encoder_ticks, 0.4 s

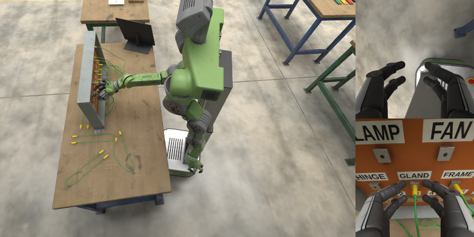R joints -20 -31 69 57 0 -37 110, 629 -15 1029, 87 23 -44, 26 -97 0, 31, tips 18 -24 146, 18 23 147, -18 24 147, -18 -24 147. L joints -17 -48 30 20 0 -22 -153, -147 274 571, -27 11 -96, 96 1 -27, 40, tips 18 28 147, 18 -28 147, -18 -28 147, -18 28 147. Torso joints 816. Base. Camera 79 709 2112, -1 -50 -87, -99 -12 8
1815,1700,2832,2698,2052,1623,3298,31,18,-24,146,18,23,147,-18,24,147,-18,-24,147,1856,1506,2390,2271,2053,1796,308,40,18,28,147,18,-28,147,-18,-28,147,-18,28,147,816,0,0,2048

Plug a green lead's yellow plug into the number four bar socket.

1810,1612,2861,2767,2051,1610,3307,34,18,-24,146,18,24,147,-18,26,147,-18,-26,147,1856,1506,2389,2271,2052,1796,308,40,18,28,147,18,-28,146,-18,-28,146,-18,28,146,816,0,0,2048
